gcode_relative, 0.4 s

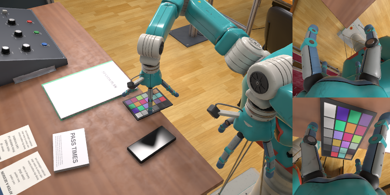R 348 -418 27, -1 1 -100, -54 -84 0, 126, tips 0 -73 123, 94 0 110, 0 72 123, -94 0 110. L 354 -13 184, 0 0 -100, 0 -100 0, 126, tips 0 73 123, 73 0 123, 0 -73 123, -73 0 123. Camera 751 189 703, -39 -62 -68, -85 53 1

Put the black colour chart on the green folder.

T1 G91 G1 X-12.7 Y0.8 Z-1.8 A0.3 B-0.2 C20.1 S126.1
